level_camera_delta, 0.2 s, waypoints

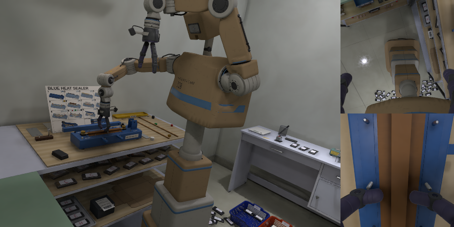R -331 519 1351, 1 100 0, 68 -1 -74, 33, tips 0 -26 130, 0 23 130. L -83 76 958, 0 100 0, -47 0 88, 126, tips 0 75 146, 0 -74 147. Base. Camera 600, 4 25 97, 99 -15 0

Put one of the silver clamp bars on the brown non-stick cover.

R513487537500517500499t500502500i500500500 L500500500 B500500500
